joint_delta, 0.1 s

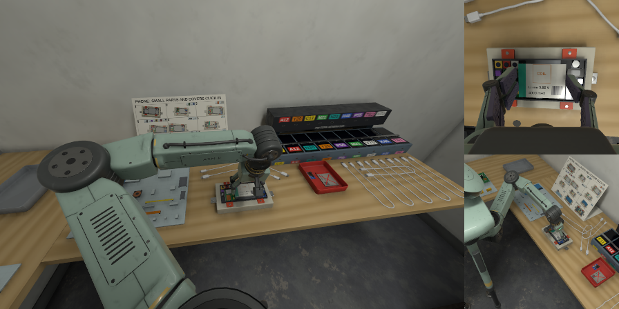R joints -46 107 80 130 -92 -90 -85, 624 -114 60, 29 8 -95, 0 -100 -9, 80. Torso joints 596. Base. Camera 242 -12 518, 78 -11 -62, -14 -99 0

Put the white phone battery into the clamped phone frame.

R501498504502505502498494
